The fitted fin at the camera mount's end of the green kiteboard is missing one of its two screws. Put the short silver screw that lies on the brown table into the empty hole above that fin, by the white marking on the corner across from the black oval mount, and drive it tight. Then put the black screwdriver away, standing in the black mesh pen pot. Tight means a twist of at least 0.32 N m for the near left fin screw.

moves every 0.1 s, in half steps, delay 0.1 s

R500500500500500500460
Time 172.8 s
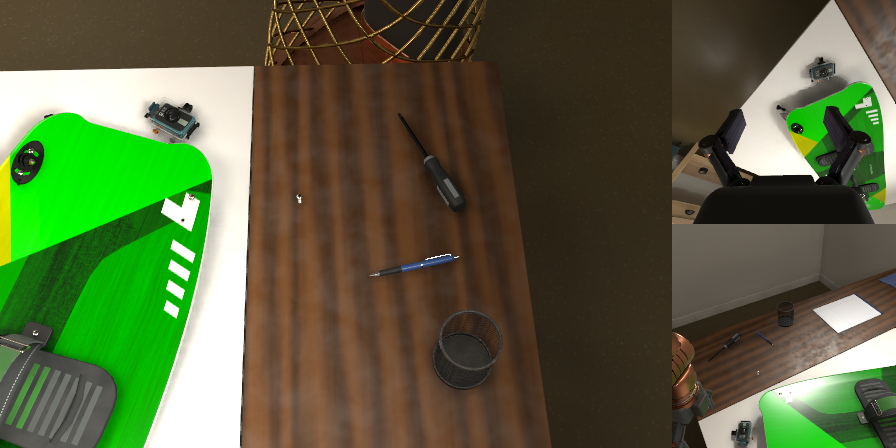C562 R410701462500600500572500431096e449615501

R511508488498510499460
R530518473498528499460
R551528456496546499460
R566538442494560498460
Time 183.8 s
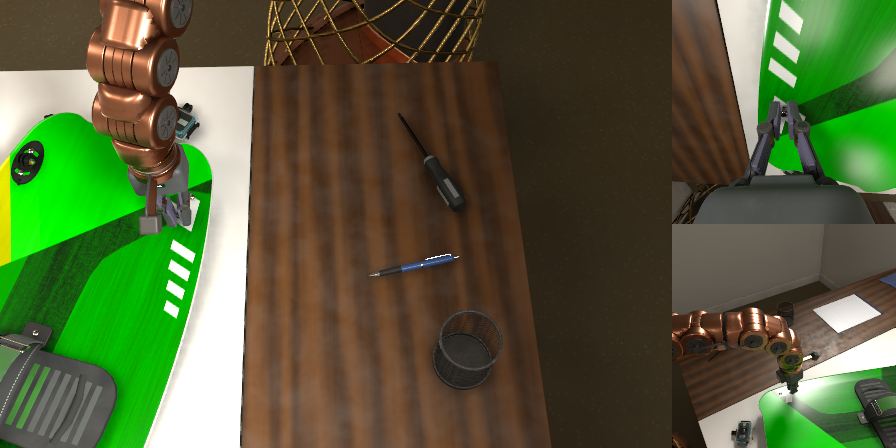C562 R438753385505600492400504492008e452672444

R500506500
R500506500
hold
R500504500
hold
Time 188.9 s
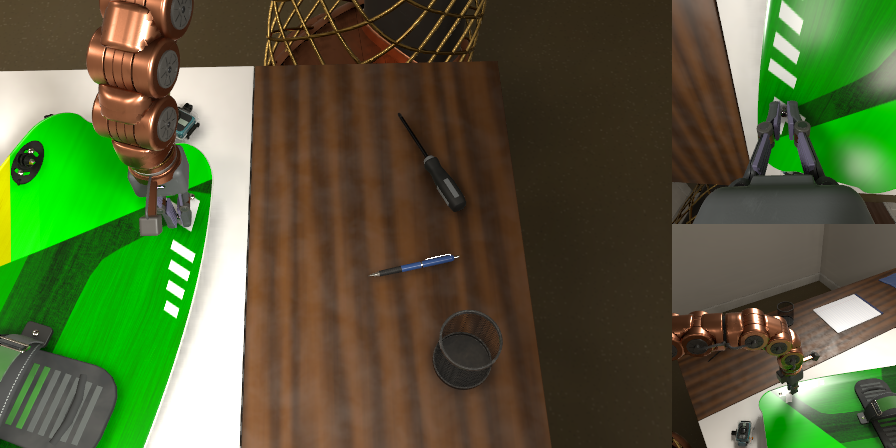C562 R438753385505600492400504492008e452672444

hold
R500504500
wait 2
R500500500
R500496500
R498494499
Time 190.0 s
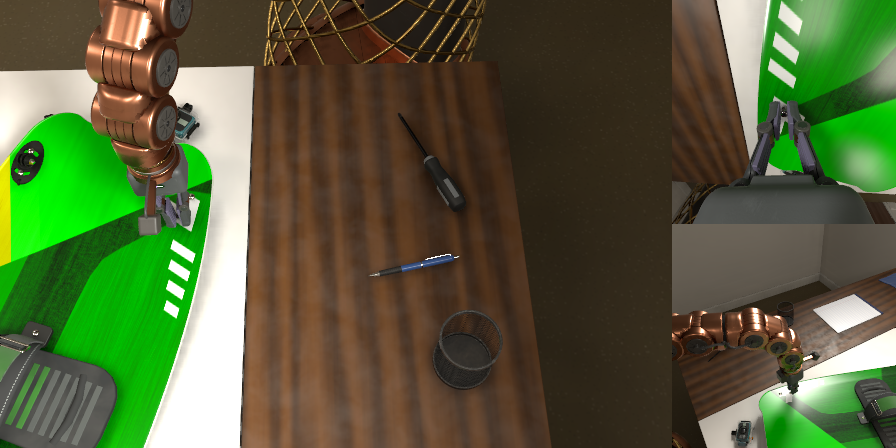C562 R438753385505600492400504492008e452672444

R502500501
hold
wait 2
R500502500
R500504500
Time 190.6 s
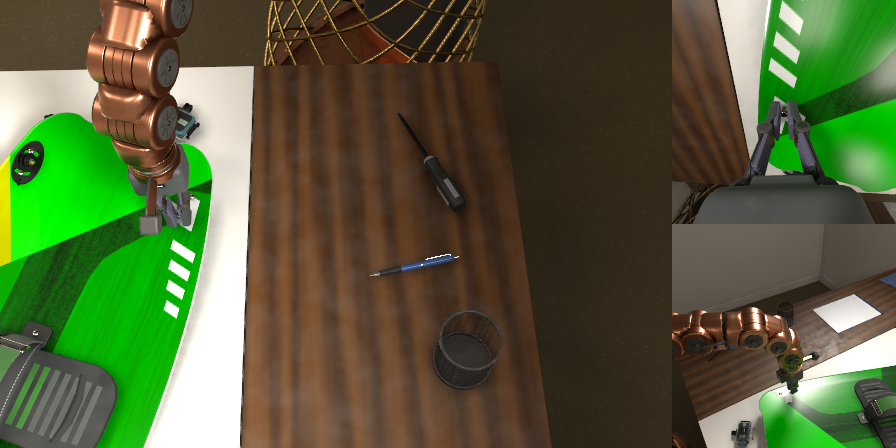C562 R438753385505600492400504492008e452671444

R499506502
R500506503
hold
R500504500
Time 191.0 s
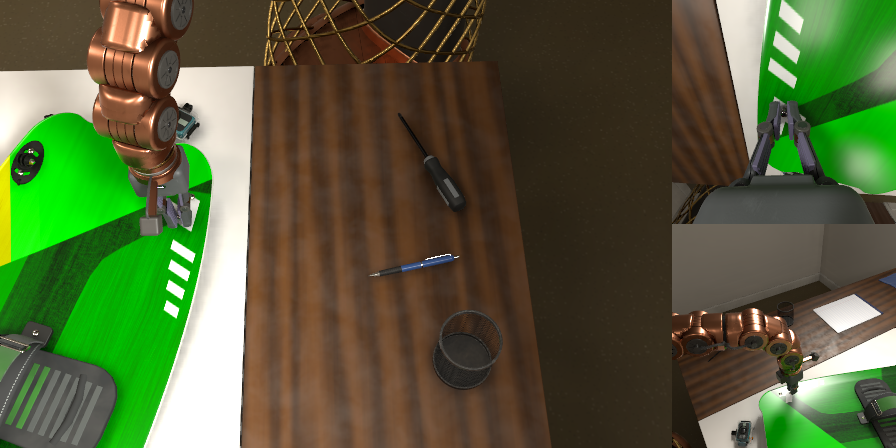C562 R438754385505600492400504492008e452672444

hold
R500500500
hold
R500502500
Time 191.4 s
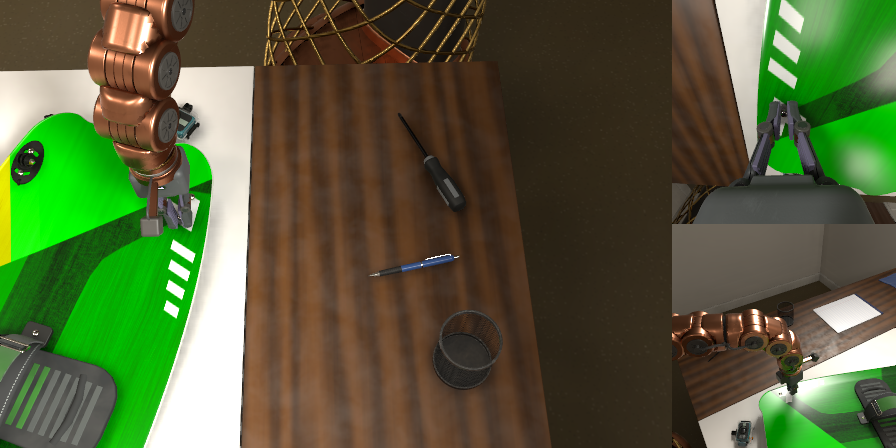C562 R438754385505600492400504492008e452672444

R500506500
R500506500
hold
R500500500
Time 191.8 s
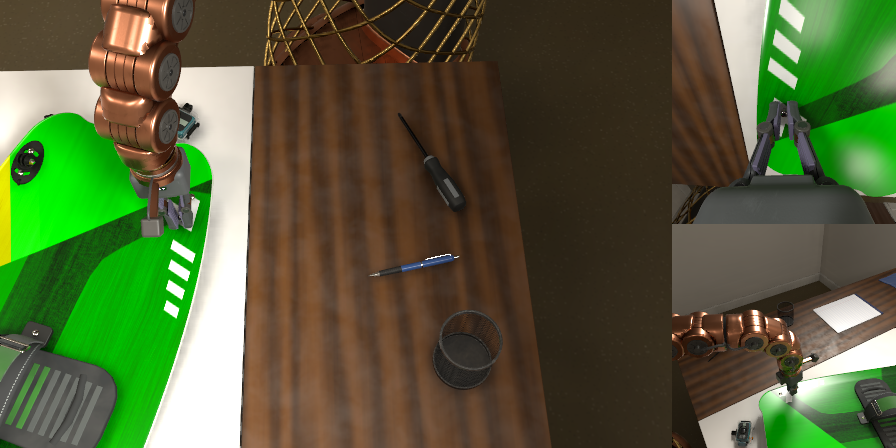C562 R438755385505600492400504492008e452673443

hold
hold
R500500500500500500510
R500500500500500500509
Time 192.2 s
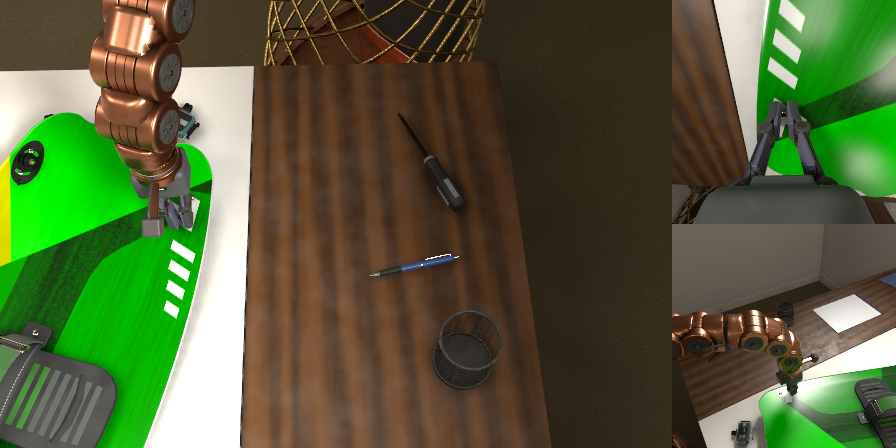C562 R438755385505600492400504492008e452673444

hold
hold
hold
hold
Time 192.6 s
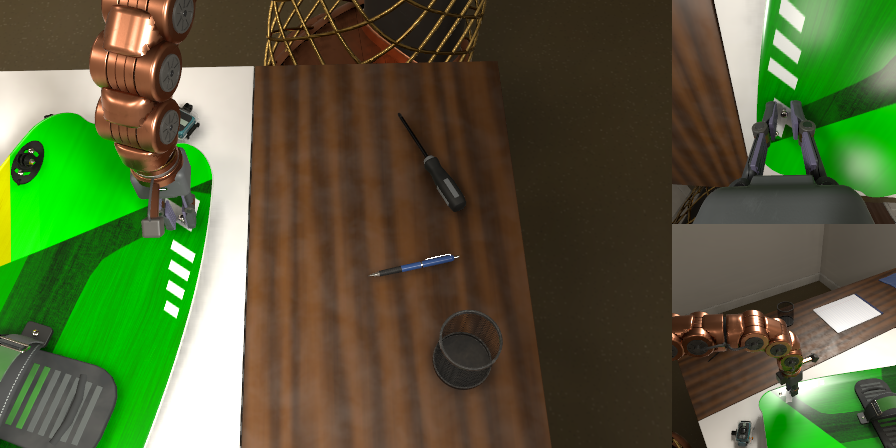C562 R438755385505600492400504492017e452673443

R498496506
R498494509500494500500
R498494509499454504500
R500498503497410508500e486518512
R503500500497388508500
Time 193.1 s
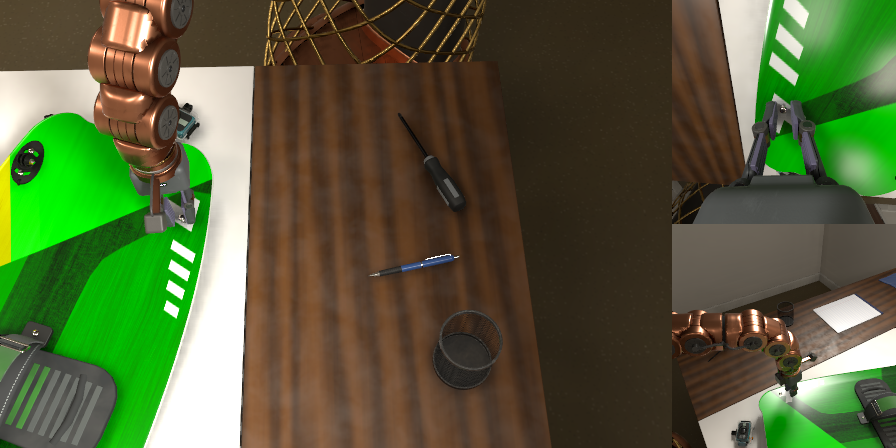C562 R437754386504600492402503480017e451671444

R500502500497384508500
R500502500497384508500
R498502499497384508500
R500502500497386508500
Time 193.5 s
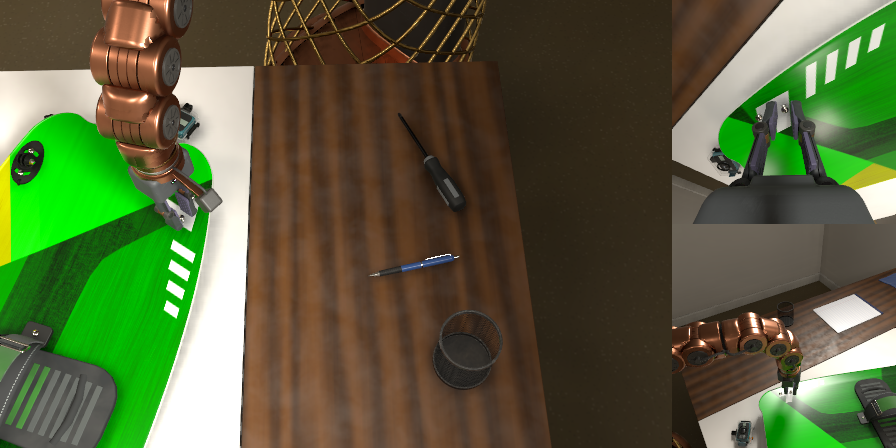C562 R438754386504600493449496414017e449679446

R501502498497388508500
R502500501500390507500
R500500500500390507500
R500500500498390506500
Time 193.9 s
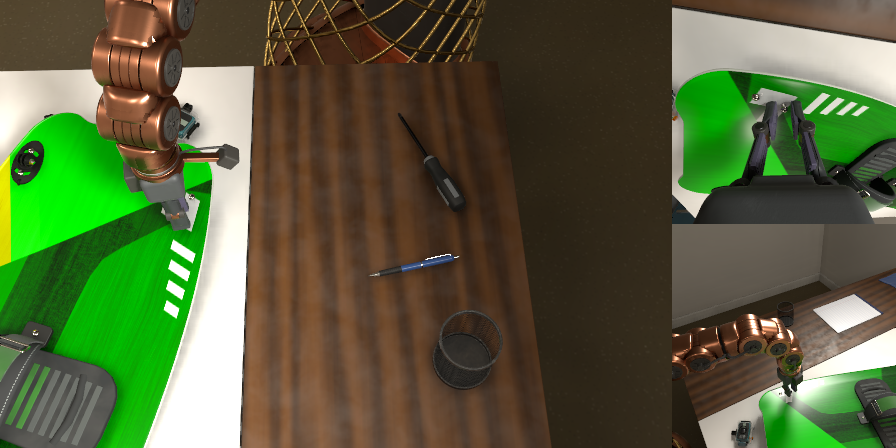C562 R438754386503600495528494404017e449683446

R500500500498390506500
R501500498498390506500
R501500498499388504500
R500500500499388504500
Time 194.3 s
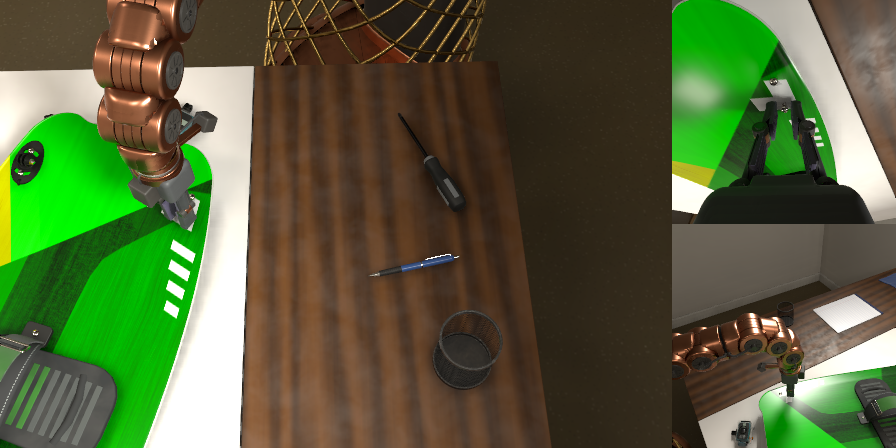C562 R438754386503600496588496453017e450684445

R499500502499390504500
R502500501499390504500
R501500498499390504500
R500500500499390504500
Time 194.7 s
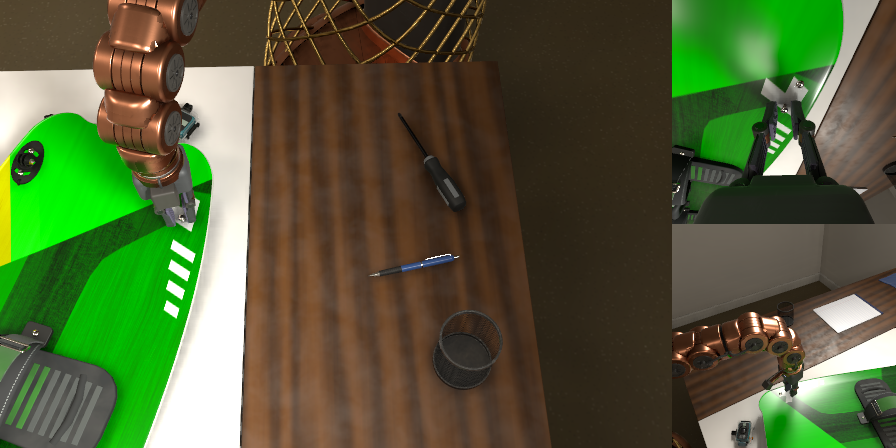C562 R438754386502600497595499532017e451684444

R500500500502390504500
R499500502502388504500
R500502500500388503500
R498500503502390501500
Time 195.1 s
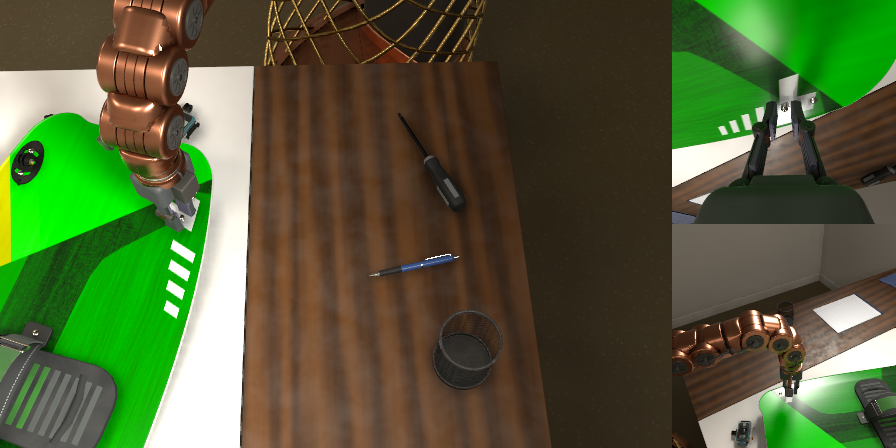C562 R438754386501600499543500590017e453684442

R500500500502390501500
R500500500502390501500
R500500500502388501500
R502500501502396501500
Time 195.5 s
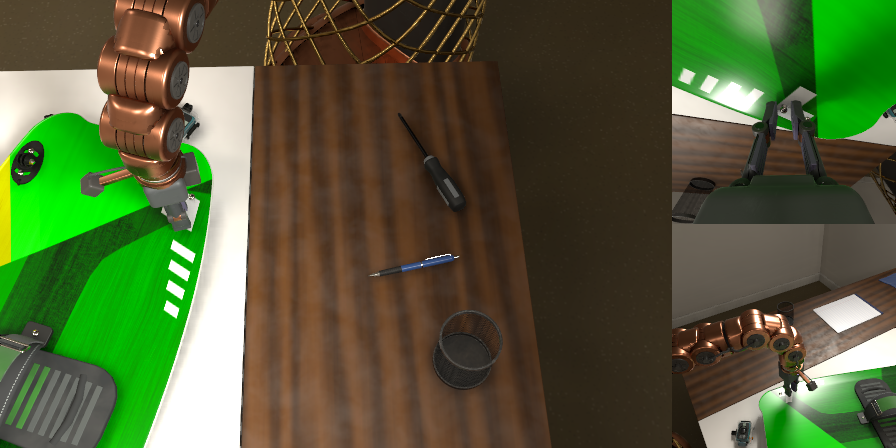C562 R438754386501600500465500594017e454684441

R500500500500434500500
R500500500500474500500
hold
hold
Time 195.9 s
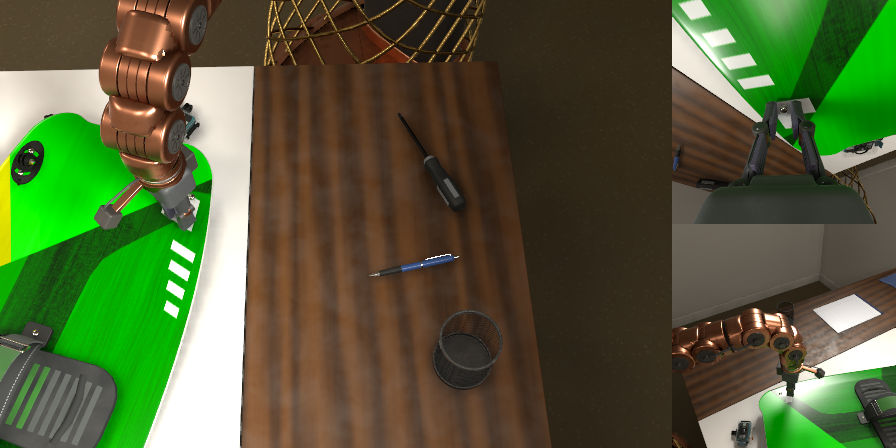C562 R438754386500600501424499565017e455684441

hold
hold
R500502500500500500490
hold
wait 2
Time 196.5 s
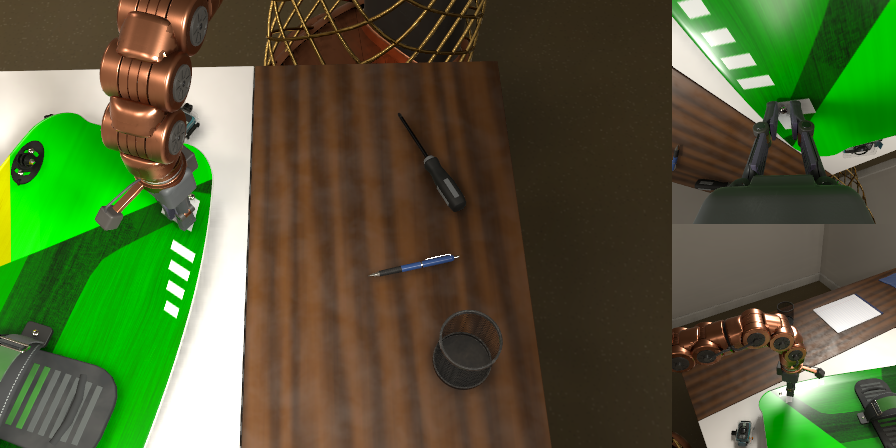C562 R438755386500600501424499565013e455685441

hold
Re498480499
R502500501500508500497
R502500501500548500500
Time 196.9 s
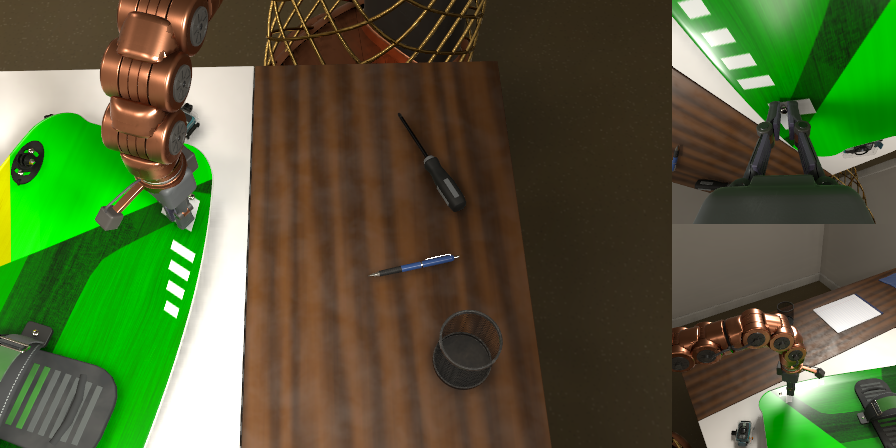C562 R438755386500600501424499565009e455684441

R499500502500592500505e510470493
R499498502500614500500
R502500501502620501500
R500498500500620503500
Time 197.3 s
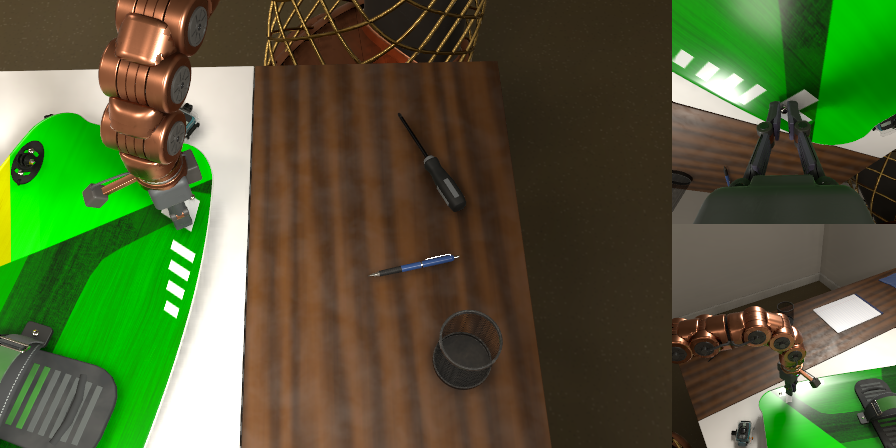C562 R438755386501600501468499595009e456679440

R500500500500620503500
R500498500502618501500
R500498500502618501500
R500500500500618503500
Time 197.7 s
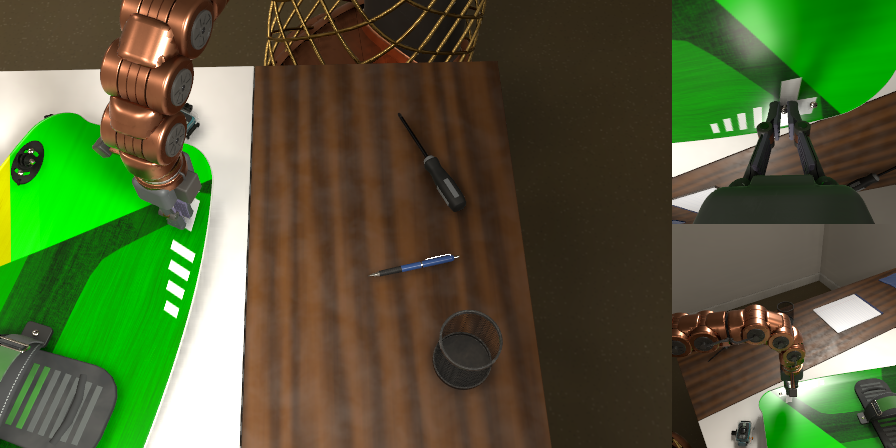C562 R438755386500600501551499586008e460680438

R500500500499616502500
R500498500499612502500
R500498500500612503500
R500498500502612501500
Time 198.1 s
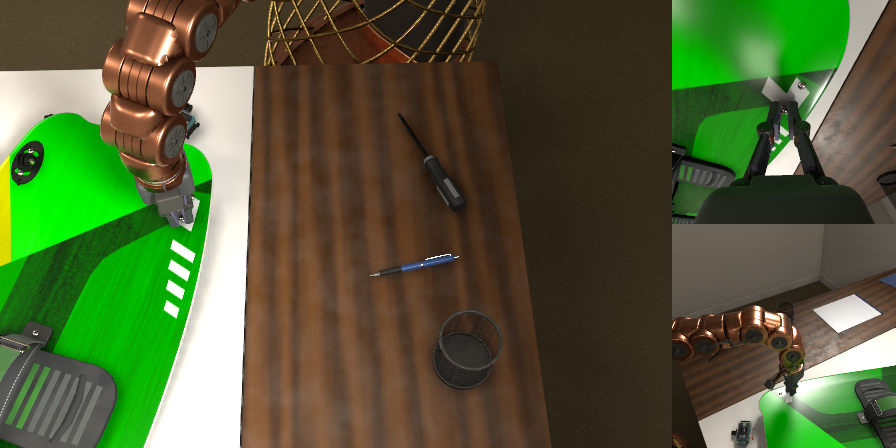C562 R438755386500600501598500519008e462684438

R500500500500612500500
R500500500497612500500
R500500500499612502500
R500498500500614500500
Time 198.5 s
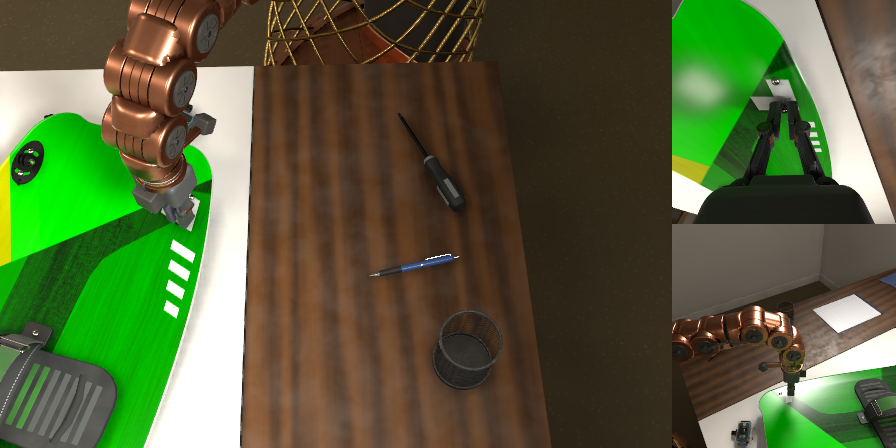C562 R438755386500600501581501442009e462684438

R500498500500614500500
R500498500499612502500
R500498500499612502500
R500498500499612502500
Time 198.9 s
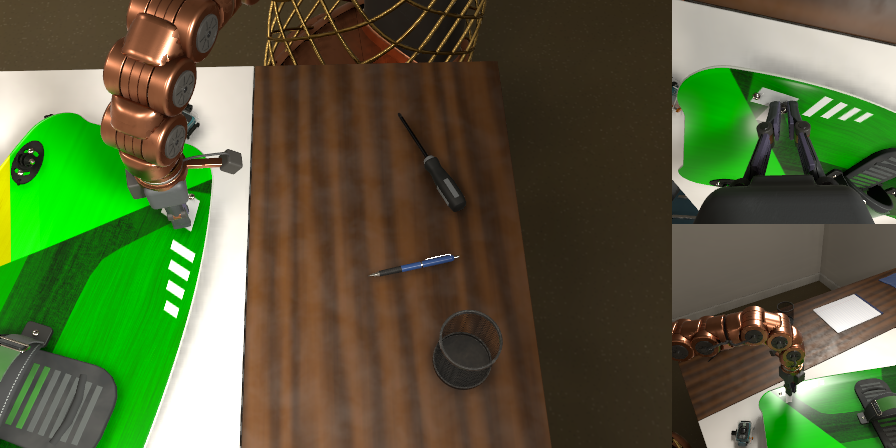C562 R438755386500600501513501401008e462685438

R500498500500612500500
R500498500502612501500
R500500500500614500500
R500500500499614502500
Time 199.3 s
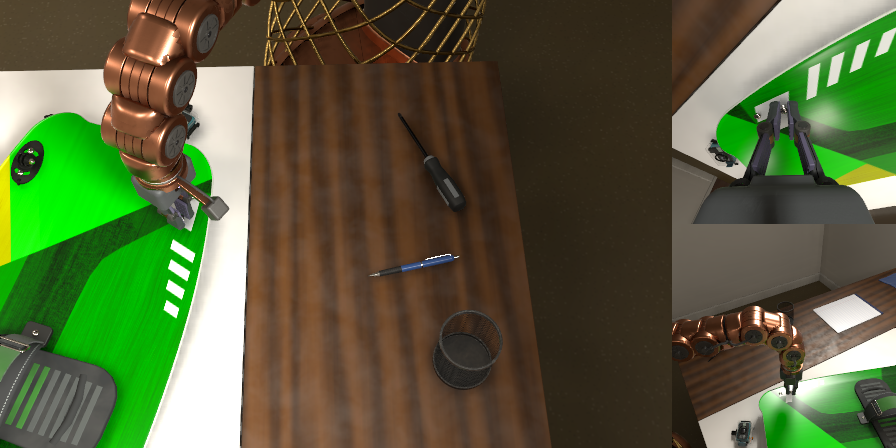C562 R438755386500600502437501423008e462685438

R500498500499612502500
R500498500502602501510
R500498500500562500506
R499500502500522500500
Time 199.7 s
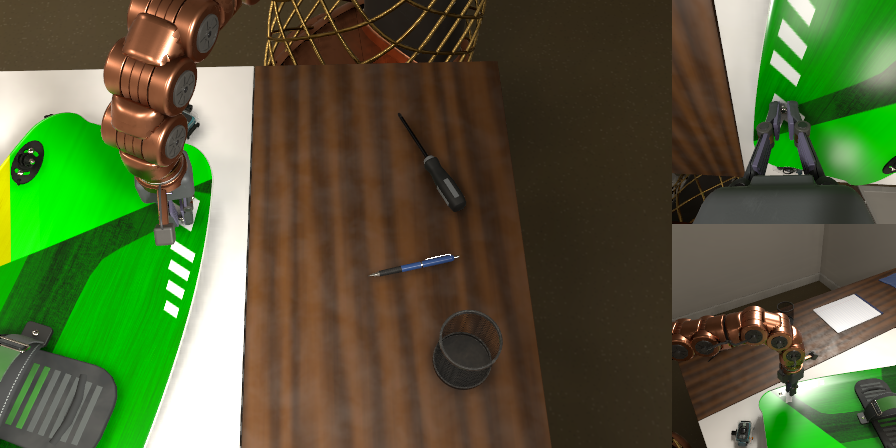C562 R438755386500600502400500491009e461685438

hold
R497502500
hold
hold
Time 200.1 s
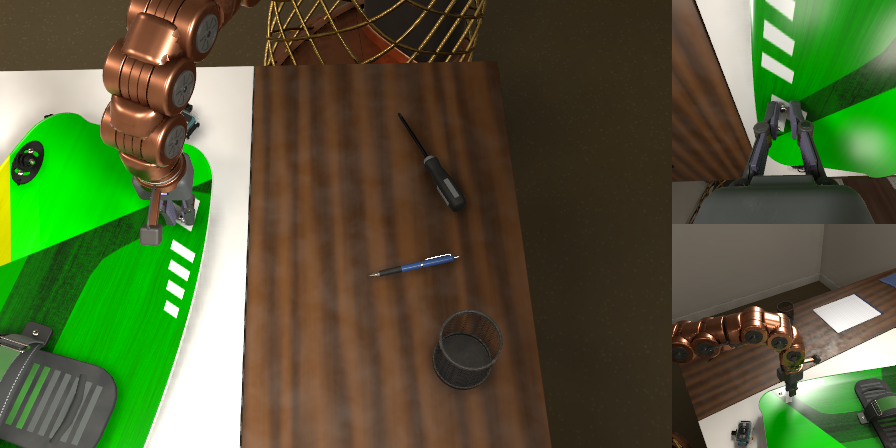C562 R438755386500600502400500501015e461686438

hold
R500498500500494500500
R500498500500456500500e506492499
R500496500498414499500
